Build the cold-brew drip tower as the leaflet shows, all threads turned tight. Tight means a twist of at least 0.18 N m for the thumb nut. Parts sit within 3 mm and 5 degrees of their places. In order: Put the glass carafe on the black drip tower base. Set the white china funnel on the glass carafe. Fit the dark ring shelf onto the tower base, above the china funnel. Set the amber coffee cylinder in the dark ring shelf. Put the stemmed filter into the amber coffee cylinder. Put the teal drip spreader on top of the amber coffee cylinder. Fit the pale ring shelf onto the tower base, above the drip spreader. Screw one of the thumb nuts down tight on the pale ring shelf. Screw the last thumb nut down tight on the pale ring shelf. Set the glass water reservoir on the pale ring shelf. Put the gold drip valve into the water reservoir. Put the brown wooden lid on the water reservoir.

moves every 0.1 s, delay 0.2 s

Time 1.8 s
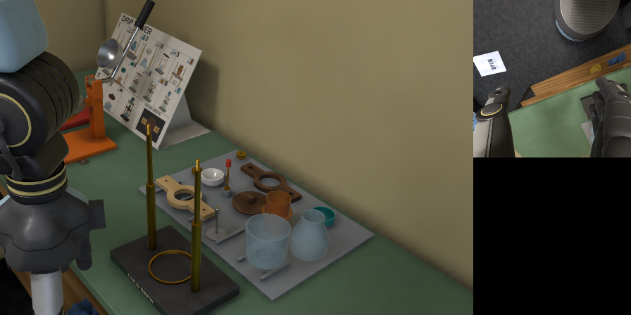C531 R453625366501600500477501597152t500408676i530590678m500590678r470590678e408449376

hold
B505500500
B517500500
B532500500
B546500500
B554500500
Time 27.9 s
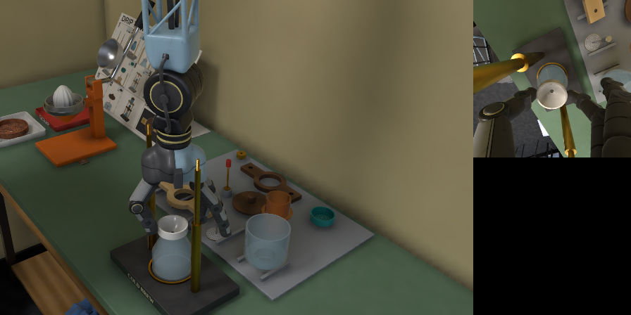C531 R480657452499600500597501523053t500460676i530598675m500536678r470595676e465473451

hold
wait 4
R500500500500502500500t500507499i500499500m500491499
R500500500500503500500t500502500m500497500
Rt500499500i500501500m500501500
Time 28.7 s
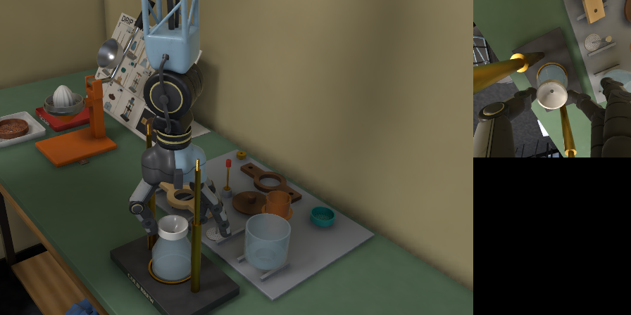C531 R480657452499600500597501523053t500460676i530598675m500536678r470595676e465473451

R500499500i500501500
R500491500500499500500t500499500
R500480499500497500500t500499500m500501500
R500464500t500496500m500503500
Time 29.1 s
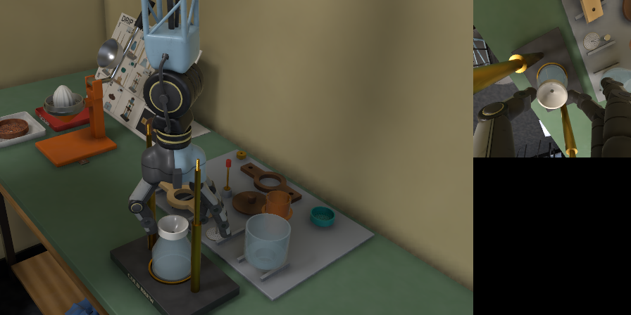C531 R480656452499600500598501520056t500459676i530598675m500539678r470595676e465473451

R500454501500498501500t500492500i500510494m500508500r500511494
R504455509500493500500t500490500i500518489m500510500r500517491
R509465518500484500500t500488500i500520487m500512500r500523486
R515483529500473501500t500488500i500516488m500512500
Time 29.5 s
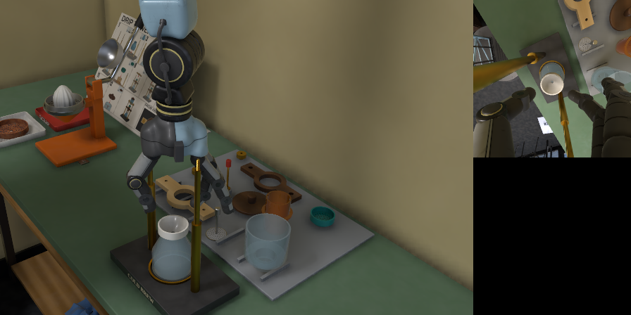C531 R480641452499600500597500524065t500455676i530602673m500543678r470600674e457461452

R519499536500464501500t500488500i500507494m500512500r500511491
R522509540500460500500t500488500i500505496m500512500r500507493
R523511542500459499500t500487500i500505496m500512500r500506495
R522511542500460500500t500487500i500505496m500512500
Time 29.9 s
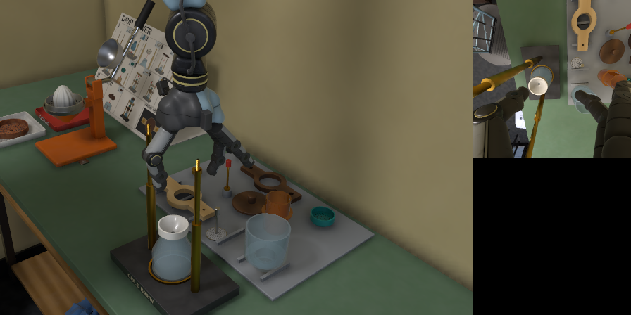C531 R487635465499600500578501562092t500442676i530618663m500557678r470619662e451456459

R522511542501460500500t500487500i500505496m500511500
R522511541501460499500t500487500i500503497m500511500
R522511541501460499500t500491500m500509500e509520511
R521510542501460499500t500494500
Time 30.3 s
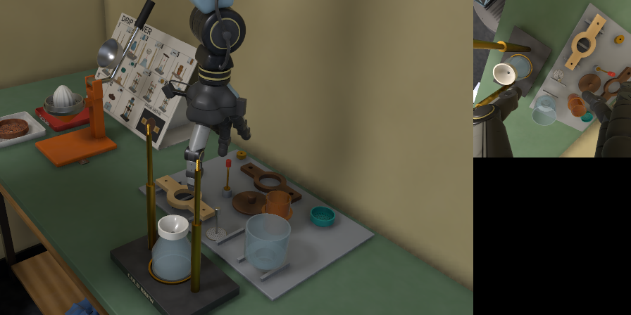C531 R496640482499600499530501595120t500428676i530623659m500571679r470625657e454463465

R522511543501460500500
R522511542501460500500
R522511541501460500500
R522511542501460499500
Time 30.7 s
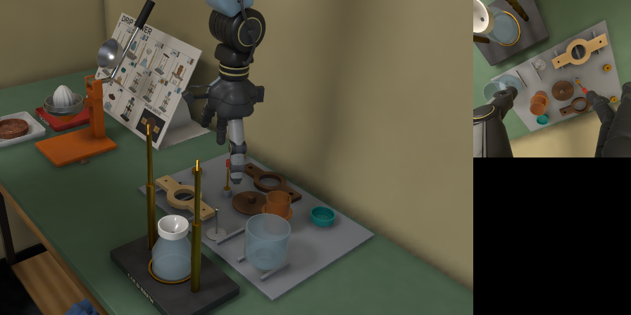C531 R506645500499600499471501596134t500420676i530625657m500578679r470624657e459473469

R522511542501460499500
R522511542501460500500
R522511542501460500500
R521512541502460500500e511538506
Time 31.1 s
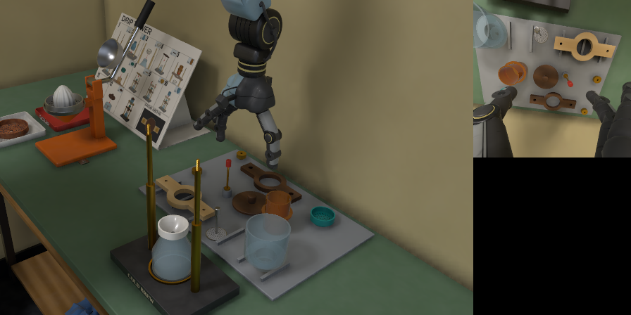C531 R516649517500600499423500563135t500420676i530625657m500578679r470624657e465486469

R520515538502462499500e509539507
R516523531501470499500
R512532522501479499500
R506533513501490500500
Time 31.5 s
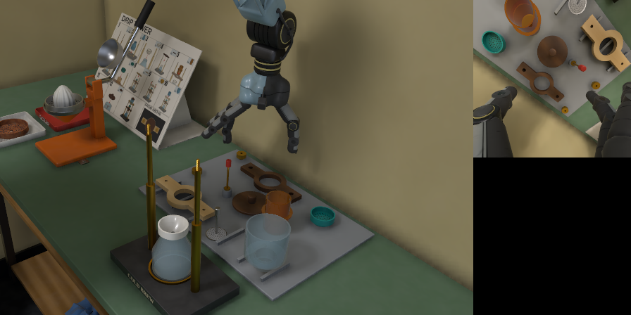C531 R525655534500600500401500512135t500420676i530625657m500578679r470624657e470502471

R502527505501497499500
R500518501
R499511499
R500506499
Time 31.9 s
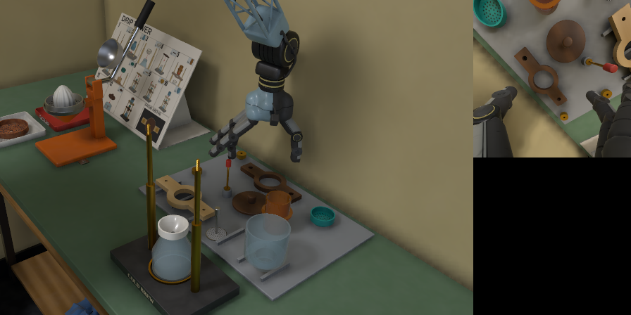C531 R527667538500600500400500498135t500420676i530625657m500578679r470624657e472518474

hold
R499501500
hold
hold
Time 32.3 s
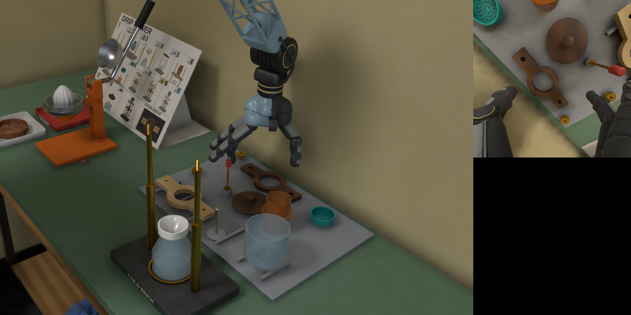C531 R527670538500600500400500498135t500420676i530625657m500578679r470624657e472521475

hold
R501506500500500501500
R502513499
R502521499500500501500
R501523500
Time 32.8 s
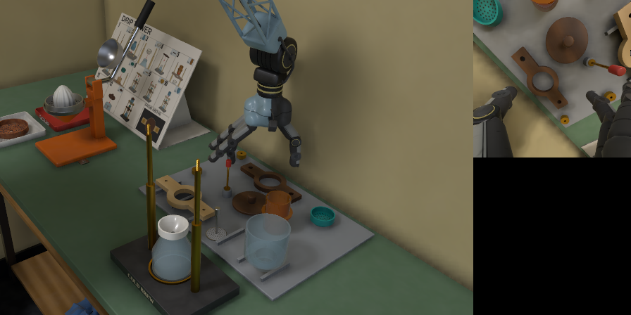C531 R527670538500600500400500498135t500420676i530625657m500578679r470624657e472522475

R500521500
R500515500500500500500
R500511499
R500509499
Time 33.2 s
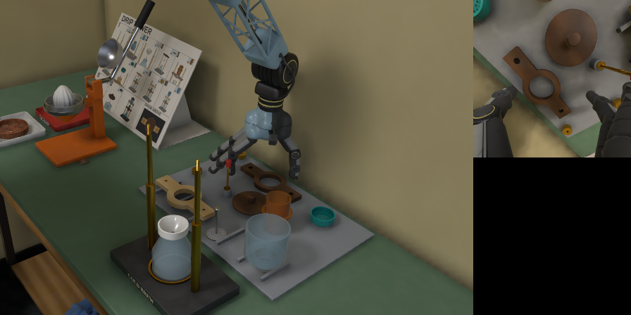C531 R528679538499600500400499498135t500420676i530625657m500578679r470624657e472531476

R500506500
hold
hold
hold
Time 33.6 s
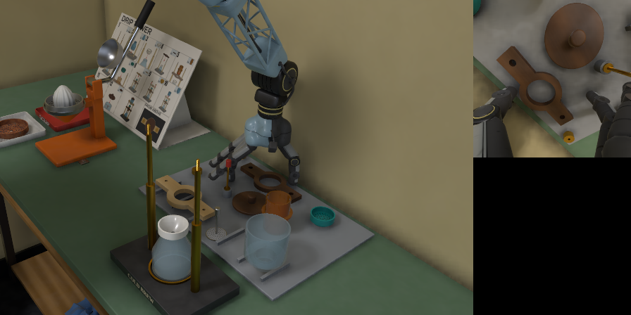C531 R528683538498600500400498498135t500420676i530625657m500578679r470624657e472534476

Rt500504500m500498500
Rt500508500m500494500
Rt500511500m500491500
Rt500510500m500490500
Rt500497500m500489500
Rt500493500m500489500
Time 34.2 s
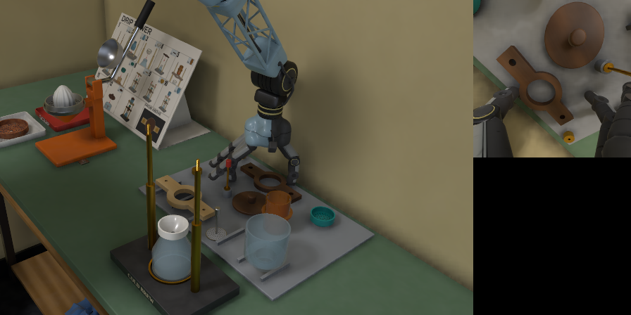C531 R528683538499600500400499498124t500426676i530625657m500573679r470624657e472534476

Rm500489500
Rt500502500i500499501m500499500
Rt500511500i500496504m500494500r500498502
Rt500506500i500501500m500499500r500500499
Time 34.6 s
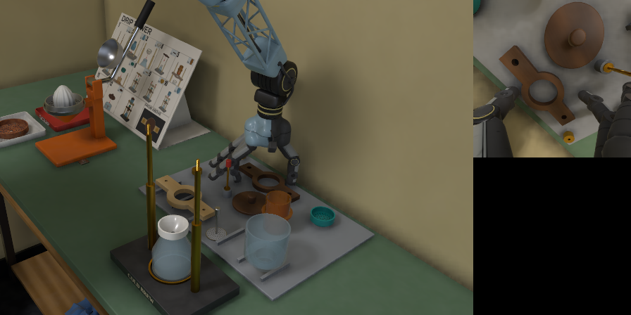C531 R528683538499600500400499498114t500423676i530625657m500560678r470624657e472534476

Rt500507499i500501499m500496499
Rt500501500m500499500
Rt500505500i500499500m500494500r500502498
Rt500509500i500496503m500487499r500499500
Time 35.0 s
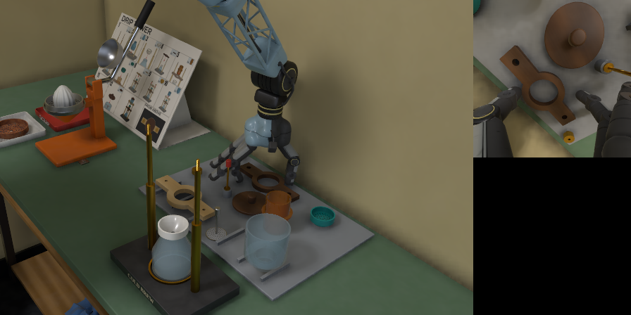C531 R528683538499600500400499498104t500430676i530624658m500557678r470621660e472534476

Rt500512500i500493506m500485499r500496504
Ri500493505m500488499r500494505
Ri500504497m500510501r500505496
Rt500504500i500506495m500514501r500507494
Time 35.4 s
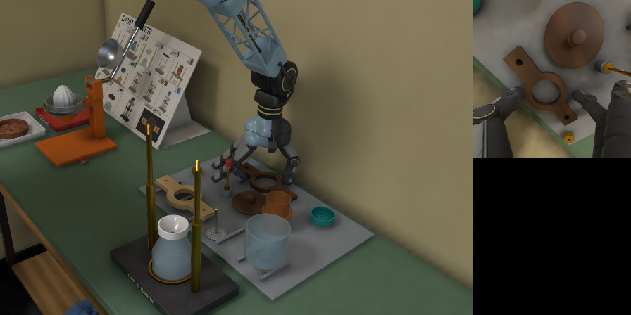C531 R528683538499600500400499498086t500437676i530616665m500546678r470616664e472534476

Rt500504499i500510492m500515500r500510492
Rm500506499r500505496
Rm500501500r500505496
Rt500499500i500503497
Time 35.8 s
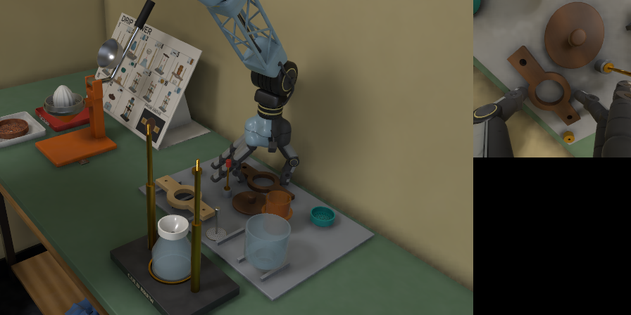C531 R528683538499600500400499498090t500442676i530619662m500555678r470620661e472534476

Ri500502498
R500501499m500499500r500501499
R500502499i500503497
R501502499
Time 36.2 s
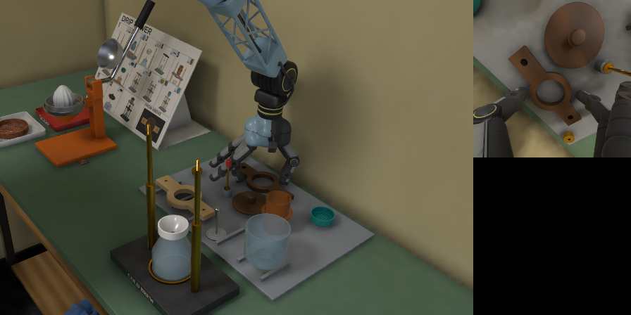C531 R528683538499600500400499498090t500443676i530622659m500556678r470624657e472534476

hold
Ri500504496
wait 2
Rt500499501
R500502499500500500500
Rt500498501
R500502499500500500500
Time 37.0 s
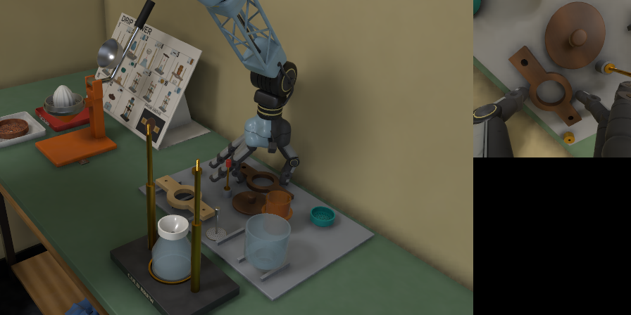C531 R528683538499600500400499498089t500443676i530622659m500556678r470625657e472534476

R500502499
hold
Rt500498500i500503497m500499500
Rt500502500m500496500
Rt500503499m500495500
Ri500503497
Rt500504500m500495500
Rt500505500m500495500
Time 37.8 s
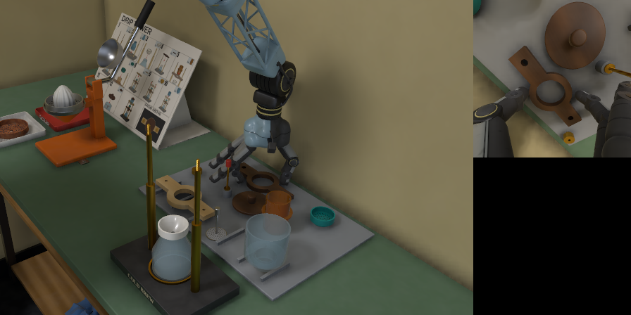C531 R528683538500600500400500498088t500443676i530621660m500555678r470625657e472534476

Rt500505500m500495500
Rt500505500m500495500
Rt500501500m500498500
Rt500506500i500502498m500491500r500497502
Rt500510500i500498501m500484499r500493506
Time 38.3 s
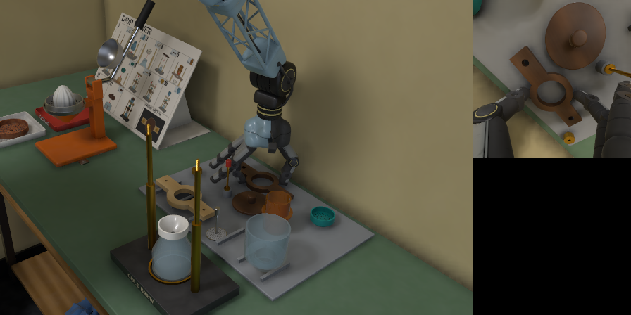C531 R528684538500600500400500498083t500446676i530621661m500552678r470625657e472534476

Rt500512499i500494505m500481498r500493506
Rt500513499i500493505m500482498r500492506
R500495500i500495504m500484498r500492506
R499485500t500512499i500496503m500485498r500492506
R500468500t500510499i500494504m500487499r500492505
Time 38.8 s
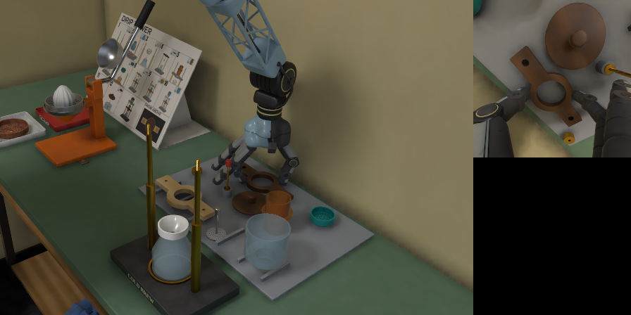C531 R528683538500600500400500498078t500447676i530614666m500548678r470617663e472534476

R499454499t500509499i500497502m500488499r500492505
R499445497m500489499r500492505
R496444493t500508500i500499501r500492505
R493446487499507500500i500498501m500489499r500493504
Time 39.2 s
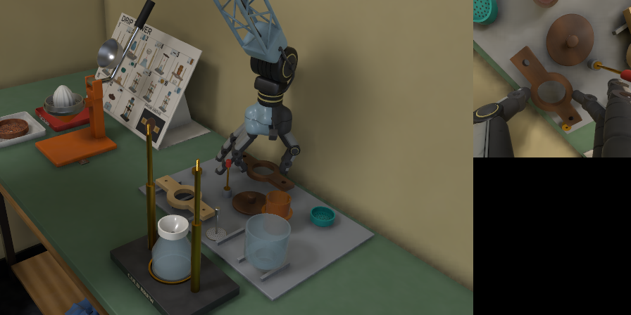C531 R528672538500600500400500498077t500448676i530608671m500549678r470607670e472523475

R491451481499516501500i500498501
R487458476500526501500
R485465472500535501500i500498501r500498501
R483470468499540501500i500497502m500488499
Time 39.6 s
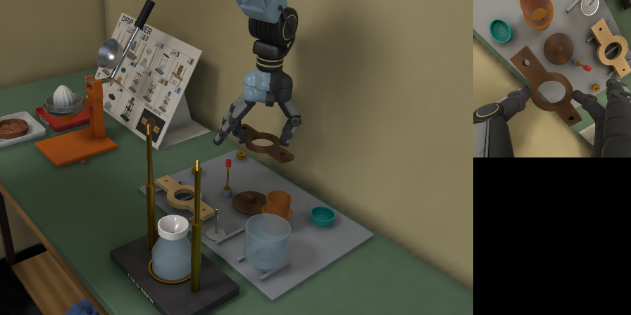C531 R525650533501600500400501509078t500448676i530606672m500549678r470599675e470500470

R481473465499541501500t500509499i500497502
R480475462499541501500i500497501
R479475460499541501500i500499500r500499500
R479475460499541501500
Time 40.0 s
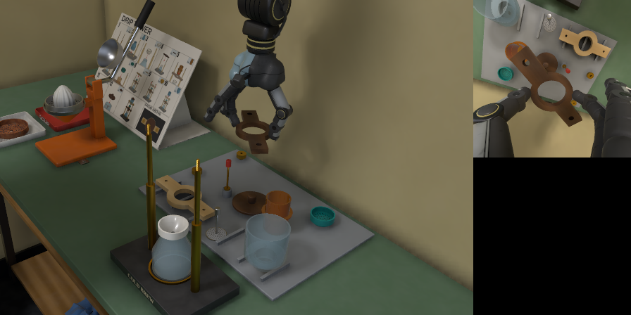C531 R518637520500600501419500559078t500448676i530604673m500549678r470598675e464480466

R479476460499541501500t500508500i500497501r500499500
R479476460499540501500i500496502m500488499r500498501e475464496
R479476460499540501500
R479475461499541500500t500508499i500496502
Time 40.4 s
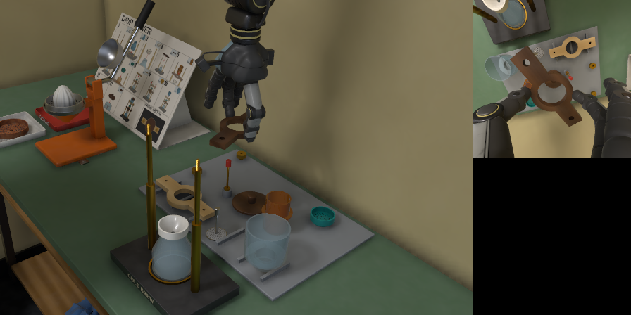C531 R509627504500600501467500594078t500448676i530602673m500549678r470597676e455463464

R479475460499541500500
R479476460499540501500
R479476460500540501500
R479476461499541501500t500508499i500498500m500486498
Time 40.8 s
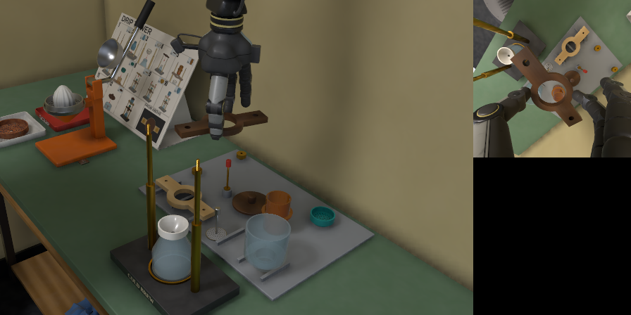C531 R500616487501600500526499597078t500448676i530597676m500549678r470595677e443449461

R479475461499541501500t500510499i500499500m500482497
R479476461499540501500t500511499m500481497
R479476460499540501500t500512499
R480480463499539501500
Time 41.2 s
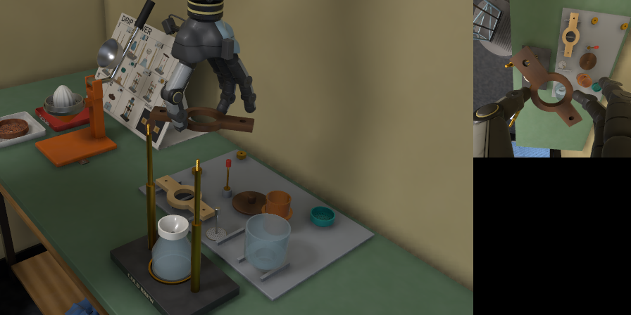C531 R490606471501600500576499565077t500448676i530594676m500549678r470595677e432437457

R482486468499538501500
R488500477499527501500e493497503
R494514486e507506504
R498519494e513509503
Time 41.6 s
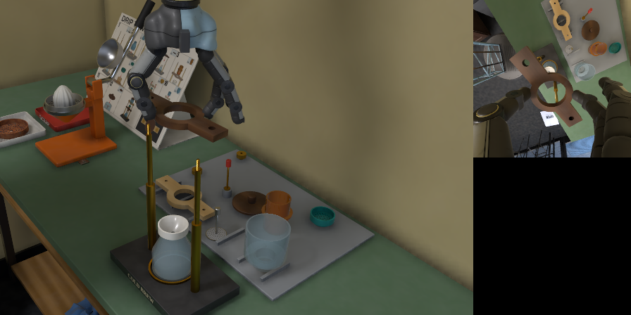C531 R482598456500600500599500512077t500448676i530595676m500549678r470595677e422429454

R499514498e511507502
R499507500
R499503500
R500502500
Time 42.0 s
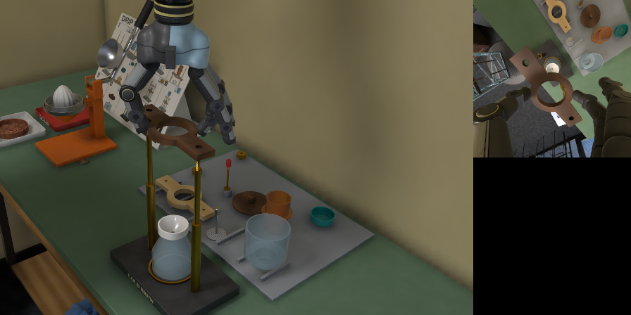C531 R480604452500600500600500502077t500448676i530595676m500549678r470595677e426432455

hold
hold
hold
hold
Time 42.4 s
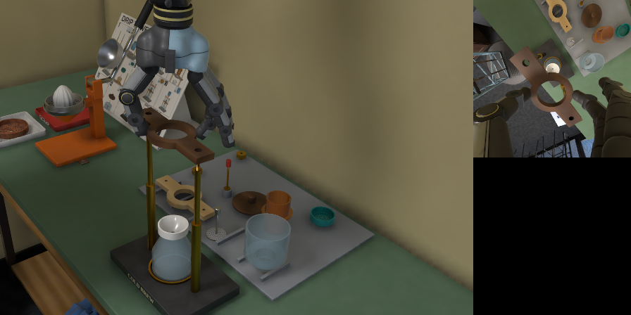C531 R480605452500600500600501503077t500448676i530595676m500549678r470595677e427433455

R500506500501500497500
R499513501501500495500
R499514500
R500511500
R500507500
